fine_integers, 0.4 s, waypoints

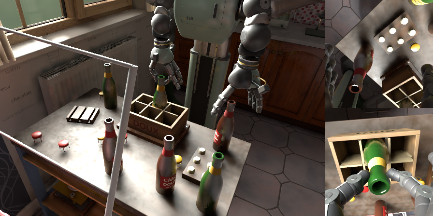R 430 -34 229, 0 5 -100, -1 100 5, 24, tips 0 -22 144, 23 78 144, 0 20 146, -23 88 140. L 541 300 276, 1 0 -100, 72 -70 1, 126, tips 0 76 145, 23 -74 147, 0 -74 147, -23 -74 147. Base. Camera 1217 378 702, -73 -37 -57, -48 87 5
43035,-3358,22897,-135,31387,792,2441,0,-2215,14432,2303,7839,14436,0,1996,14625,-2303,8844,14043,54138,30004,27624,28884,12186,50,12610,0,7573,14486,2303,-7404,14655,0,-7404,14655,-2303,-7404,14655,0,0,0

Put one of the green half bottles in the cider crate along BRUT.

43045,-3357,22829,-137,31391,796,4951,0,-3480,14449,2303,9776,13283,0,3096,14625,-2303,9817,13284,54151,30011,27627,28889,12189,58,12610,0,7573,14487,2303,-7404,14655,0,-7404,14655,-2303,-7404,14655,6,-18,-5
